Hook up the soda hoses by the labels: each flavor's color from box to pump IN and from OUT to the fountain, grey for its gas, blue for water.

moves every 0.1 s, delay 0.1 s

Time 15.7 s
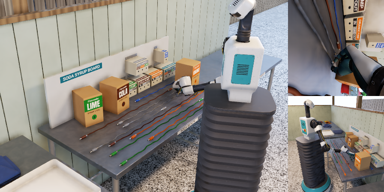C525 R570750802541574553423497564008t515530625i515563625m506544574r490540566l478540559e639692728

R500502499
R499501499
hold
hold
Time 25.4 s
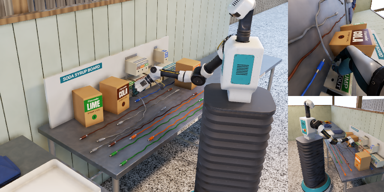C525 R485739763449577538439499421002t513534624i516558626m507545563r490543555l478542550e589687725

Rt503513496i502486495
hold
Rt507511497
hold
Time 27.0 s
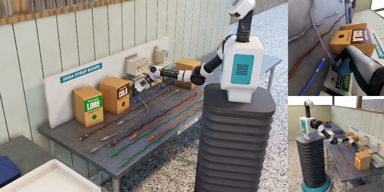C525 R484739764449577538439499421003t516533624i516559625m507545563r490543555l478542550e588686725

hold
R499498500
R497497501500501500500
R496497502500500500500t500516495i502485495
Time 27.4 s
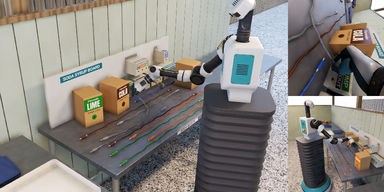C525 R484740764449577538439499421003t516533624i516559625m507545563r490543555l478542550e587685725

R496496502t500519493i503482493
R496496503501498501500t500521492i504480492
R496497503t500524490i504476490
R497497502500499500500t500526489i502473488
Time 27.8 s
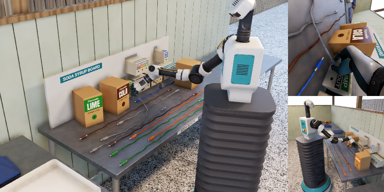C525 R482739765449577538440500420002t517535624i521559626m507545563r490543555l478542550e585683725

R498497500500499500500t500528487i501471485
Rt500527488i503470485
hold
hold
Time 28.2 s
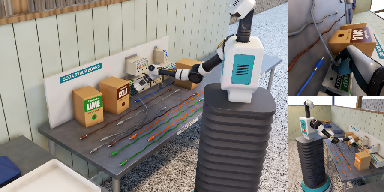C525 R482739765449577537441499419002t517535624i516559626m507545563r490543555l478542550e584683726

R496497502t501530486i506467483
R495497503501499501500t501532484i506465481
R494496504501498501500t501533484
R493496505
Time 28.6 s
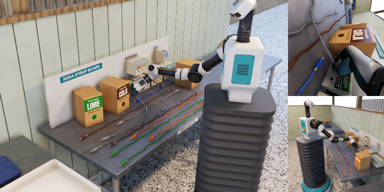C525 R482739765448577536442499418001t517536624i517559626m507545563r490543555l478542550e583682726

hold
Rt502532484
Ri506464480
hold
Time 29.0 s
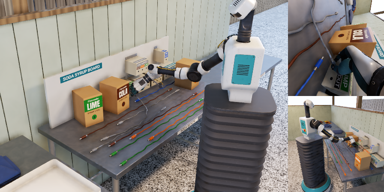C525 R482739765448578536443499418001t519536624i517559626m507545563r490543555l478542550e582681726

R495497503
R498499501
R502500498
R502500498
R501500498500500500500
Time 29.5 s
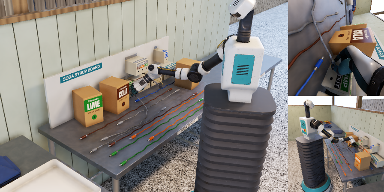C525 R482740765447577536443500418001t517536624i516559626m507545563r490543555l478542550e584683726

hold
hold
R501498499
hold
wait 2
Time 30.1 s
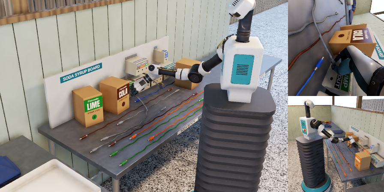C525 R482740765447577536443500418002t517536624i516559626m507545563r490543555l478542550e584683726

Rt501521492i504477490
Rt500504499i500496499
Rt500498500i500502500
Rt500496500i500503500
Rt500496500i500504500
hold
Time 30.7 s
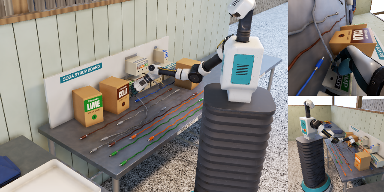C525 R482740765447577536443500418007t517532624i515563626m507545563r490543555l478542550e584683726

Ri500502500m500500501r500500501
Rt499499500m500500502r500499502l500499501
R502498497500501500500i500500499m500499507r500498506l501498505
R506499494500503500500m500499504r500497505l501497505
R510500491500505500500m500499507r500498506l501499506
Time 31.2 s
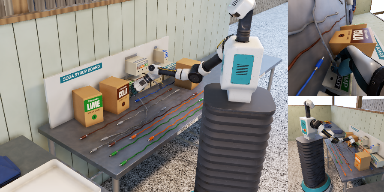C525 R483740765448577537442499419009t516530624i516565626m507544567r490541559l478540553e586684725

R511499491500506500500t499499500m500500505r500499505
R509497492500505500500m500500505r500500504l500500503
R505497495
Rm499500502l500500502
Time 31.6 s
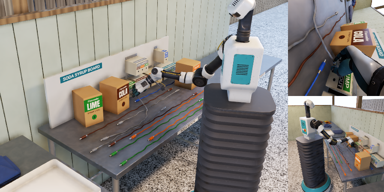C525 R487740762451577540436499423010t515529624i516565625m507544573r490540565l479539558e592689723

Rr500500501
Rm500500501
R501498499
Rt500502500i500498500
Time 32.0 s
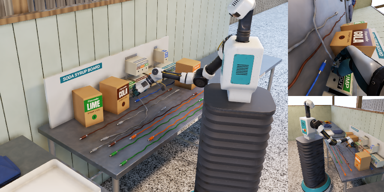C525 R487740762451577540436499423010t515529624i516565625m506544574r490540566l478539560e592689723

Rt500503500i500496500
R501498498
Rt500503500i500496500
Ri500496500
Rt499503500i500496500
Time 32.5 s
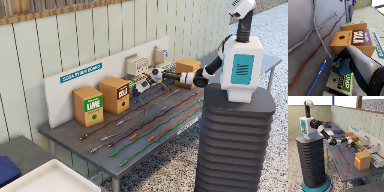C525 R487740762451577540436499423004t515533624i516561625m507544574r490540566l478539560e593689723

Rt499498500i500495500
Rt500501500i500498499
Rt501505499i501494498m500500498r500500498l501500498
Rt501511497i502490496m500500497r500500497l501500497
